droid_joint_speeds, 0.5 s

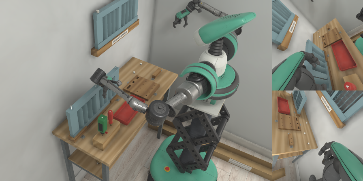R joints 86 97 -71 93 -61 77 131, 401 -479 317, 0 0 -100, 70 71 0, 41, tips 16 9 116, 15 85 118, 6 43 74, -9 40 66, -21 39 59. L joints 72 78 -56 84 118 -87 -69, 454 408 295, 6 1 -100, -27 96 -1, 56, tips 15 -11 124, 24 -82 125, 6 -82 125, -10 -40 66, -22 -40 59. Torso joints 328. Base. Camera -174 1272 1291, 34 -65 -68, -86 -50 6

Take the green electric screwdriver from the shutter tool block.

[0.00, 0.00, 0.00, 0.00, 0.00, 0.00, 0.00, 0.58, 0.000, 0.000, 0.000, 0.000, 0.000, 0.000, 0.000, 0.000, 0.000, 0.000, 0.000, 0.000, 0.000, 0.000, 0.000, -0.08, 0.00, 0.03, -0.63, -0.01, -0.52, -0.84, 0.42, 0.000, 0.000, 0.000, 0.000, 0.000, 0.000, 0.000, 0.000, 0.000, 0.000, 0.000, 0.000, 0.000, 0.000, 0.000, 0.000, 0.000, 0.000, 0.000]
